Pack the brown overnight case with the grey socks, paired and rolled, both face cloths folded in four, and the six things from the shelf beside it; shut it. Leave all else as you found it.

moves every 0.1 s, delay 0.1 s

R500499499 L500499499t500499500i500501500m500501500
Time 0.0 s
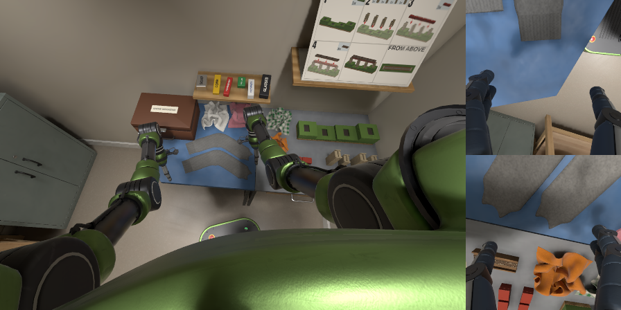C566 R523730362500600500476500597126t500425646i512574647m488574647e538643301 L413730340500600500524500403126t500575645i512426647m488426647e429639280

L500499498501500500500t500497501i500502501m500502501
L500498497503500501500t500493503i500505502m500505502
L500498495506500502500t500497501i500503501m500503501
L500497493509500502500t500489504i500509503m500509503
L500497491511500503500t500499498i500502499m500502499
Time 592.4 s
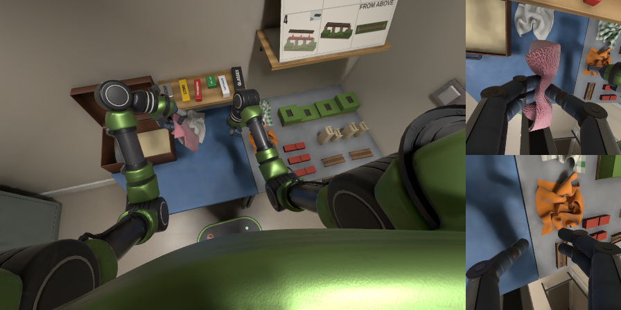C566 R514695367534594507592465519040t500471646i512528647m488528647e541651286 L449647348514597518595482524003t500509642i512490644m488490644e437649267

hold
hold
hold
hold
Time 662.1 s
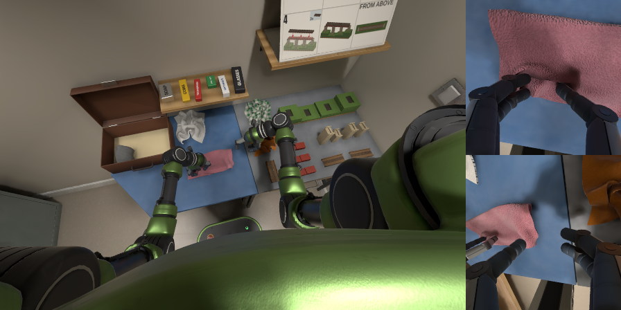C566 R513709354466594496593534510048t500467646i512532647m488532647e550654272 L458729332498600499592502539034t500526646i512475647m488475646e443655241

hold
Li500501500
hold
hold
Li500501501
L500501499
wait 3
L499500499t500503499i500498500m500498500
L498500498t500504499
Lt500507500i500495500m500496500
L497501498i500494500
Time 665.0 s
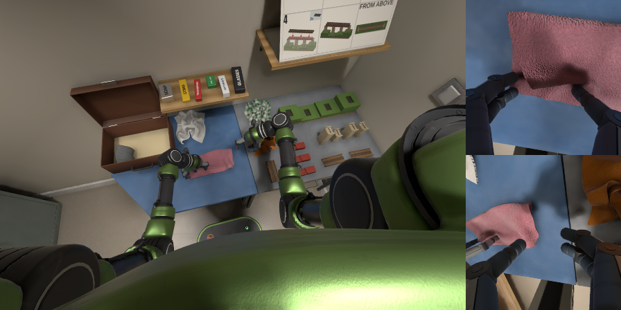C566 R513709354466594496593534510048t500467646i512532647m488532647e550654272 L454730331499600500592501539074t500548646i512458647m488457646e443655240

Lt500492500i500505500m500506500
Lt500487499i500509499m500510499
Lt500486499i500509499m500509499
Lt500490499
Lt500494500i500505500m500505500
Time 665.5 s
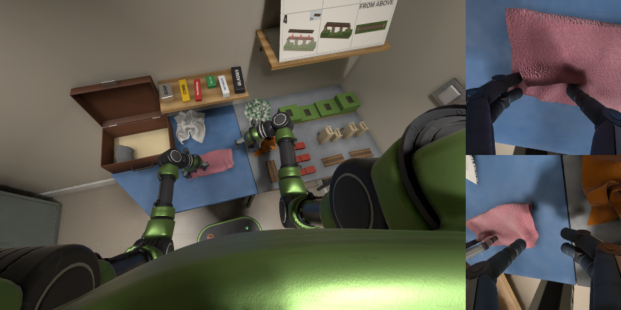C566 R513709354466594496593534510048t500467646i512532647m488532647e550654272 L454730331499600500592501539056t500539645i512465646m488466646e443655240

Li500504500
Lt500498501i500503501
Lm500502501
hold
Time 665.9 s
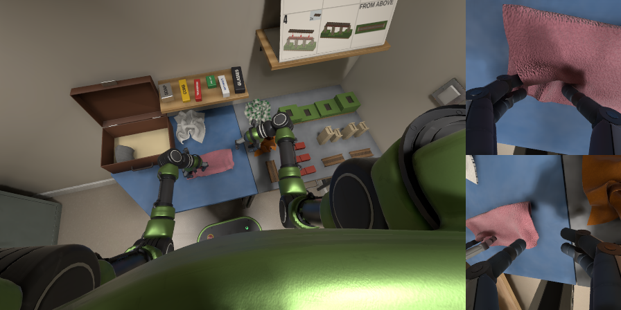C566 R513709354466594496593534510048t500467646i512532647m488532647e550654272 L454730330499600500592501539047t500534645i512470646m488470646e443655240

Lt500499500
L499498498500500500500m500500501
R500499499 L496496497t500502500i500496500m500496500
L493492495500501500500t500504500i500492500m500492500
L489487495500502500500t500505500i500491500m500491500
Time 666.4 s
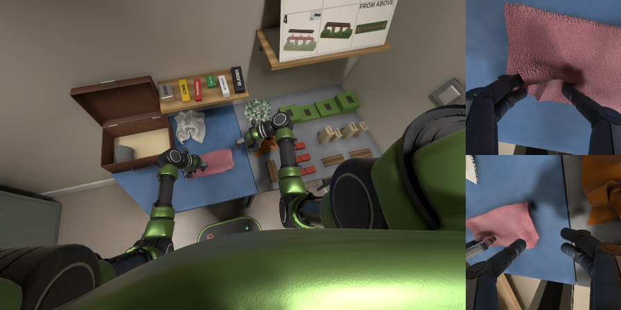C566 R513709354466594496593534510048t500467646i512532647m488532647e550654272 L453729330499600500592501539049t500535645i512469646m488469647e443655239

L487482497500503500500i500494500m500494500
L486480498500503499500
L486480502500504499500t500499500i500501500m500501500
L487482507500504499500i500501500m500501500
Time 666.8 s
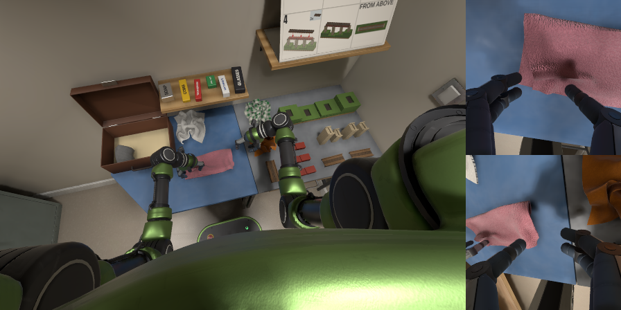C566 R513709354466594496593534510048t500467646i512532647m488532647e550654272 L449724329500600500593500536059t500539645i512463646m488462647e443655238

L489485511500504499500t500498500m500502500
L491488513500504499500t500494499i500505499m500505499
L494492510t500499500i500501500m500501500
L497495506
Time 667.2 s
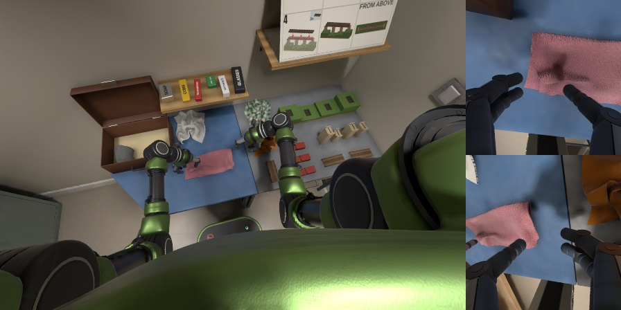C566 R513709354466594496593534510048t500467646i512532647m488532647e550654272 L445719333501600500595499531053t500535645i512465646m488465646e442655242

hold
hold
hold
L498505502501501499500
